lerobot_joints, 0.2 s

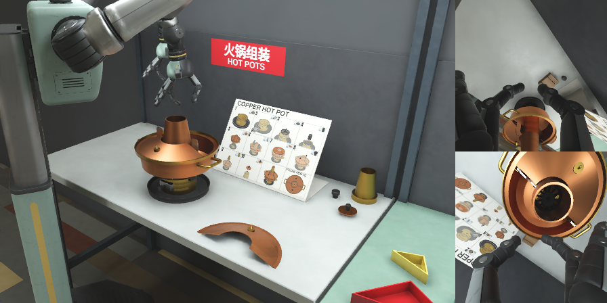R joints 120 11 -108 121 -70 13 36, 420 -15 324, 14 -4 -99, -94 31 -14, 34, tips 0 -27 145, 23 101 131, 0 25 146, -23 102 129. L joints 135 55 -135 119 -73 17 -50, 460 328 325, 1 0 -100, 96 -29 1, 21, tips 0 20 145, 23 -102 129, 0 -19 146, -23 -103 129. Torso joints 850. Base. Camera -22 -1363 748, 37 83 -40, 91 -41 1
{"right_j1.pos": 120.2, "right_j2.pos": 10.9, "right_j3.pos": -108.0, "right_j4.pos": 120.6, "right_j5.pos": -69.5, "right_j6.pos": 12.7, "right_j7.pos": 36.0, "right_grip.pos": 27, "right_thumb_x.pos": 0.0, "right_thumb_y.pos": -27.1, "right_thumb_z.pos": 145.1, "right_index_x.pos": 23.0, "right_index_y.pos": 101.1, "right_index_z.pos": 130.6, "right_middle_x.pos": 0.0, "right_middle_y.pos": 24.7, "right_middle_z.pos": 146.4, "right_ring_x.pos": -23.0, "right_ring_y.pos": 102.3, "right_ring_z.pos": 129.3, "left_j1.pos": 134.5, "left_j2.pos": 55.2, "left_j3.pos": -134.7, "left_j4.pos": 118.8, "left_j5.pos": -72.7, "left_j6.pos": 17.3, "left_j7.pos": -50.2, "left_grip.pos": 17, "left_thumb_x.pos": 0.0, "left_thumb_y.pos": 20.4, "left_thumb_z.pos": 145.3, "left_index_x.pos": 23.0, "left_index_y.pos": -102.5, "left_index_z.pos": 129.0, "left_middle_x.pos": 0.0, "left_middle_y.pos": -18.7, "left_middle_z.pos": 146.4, "left_ring_x.pos": -23.0, "left_ring_y.pos": -102.6, "left_ring_z.pos": 129.3, "t1.pos": 850.2, "forward.pos": 0.0, "left.pos": 0.0, "turn_left.pos": 0.0}

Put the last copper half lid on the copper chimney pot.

{"right_j1.pos": 120.1, "right_j2.pos": 10.5, "right_j3.pos": -108.1, "right_j4.pos": 119.9, "right_j5.pos": -69.5, "right_j6.pos": 12.8, "right_j7.pos": 35.7, "right_grip.pos": 27, "right_thumb_x.pos": 0.0, "right_thumb_y.pos": -27.1, "right_thumb_z.pos": 145.2, "right_index_x.pos": 23.0, "right_index_y.pos": 102.8, "right_index_z.pos": 129.0, "right_middle_x.pos": 0.0, "right_middle_y.pos": 25.3, "right_middle_z.pos": 146.4, "right_ring_x.pos": -23.0, "right_ring_y.pos": 102.5, "right_ring_z.pos": 129.4, "left_j1.pos": 134.3, "left_j2.pos": 55.2, "left_j3.pos": -134.9, "left_j4.pos": 118.2, "left_j5.pos": -72.6, "left_j6.pos": 17.2, "left_j7.pos": -50.7, "left_grip.pos": 17, "left_thumb_x.pos": 0.0, "left_thumb_y.pos": 20.3, "left_thumb_z.pos": 145.4, "left_index_x.pos": 23.0, "left_index_y.pos": -102.3, "left_index_z.pos": 129.2, "left_middle_x.pos": 0.0, "left_middle_y.pos": -19.0, "left_middle_z.pos": 145.8, "left_ring_x.pos": -23.0, "left_ring_y.pos": -102.5, "left_ring_z.pos": 129.4, "t1.pos": 850.2, "forward.pos": -0.2, "left.pos": -0.3, "turn_left.pos": 0.0}
